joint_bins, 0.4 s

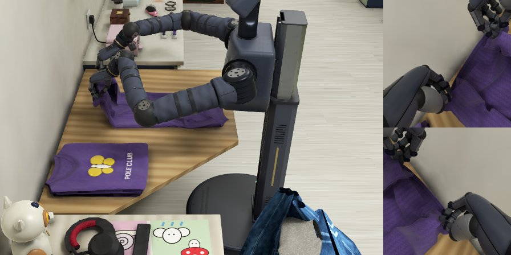R joints 79 44 -77 93 62 -58 25, 647 -173 856, 11 -2 -99, 89 44 9, 0, tips 15 47 121, 26 55 125, 4 57 125, -12 52 122, -28 53 109. L joints 75 19 -72 92 40 -80 52, 626 13 857, 10 5 -99, -97 24 -9, 0, tips 15 -48 121, 19 -60 126, 4 -55 124, -12 -52 122, -28 -53 109. Torso joints 557. Base. Camera 123 1641 1859, 6 -82 -57, -100 -9 2

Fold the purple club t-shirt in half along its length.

131 148 135 168 118 118 147 0 128 128 128 128 128 128 128 128 128 128 128 128 128 128 128 133 133 131 164 122 104 144 0 128 128 128 128 128 128 128 128 128 128 128 128 128 128 128 128 128 128 128
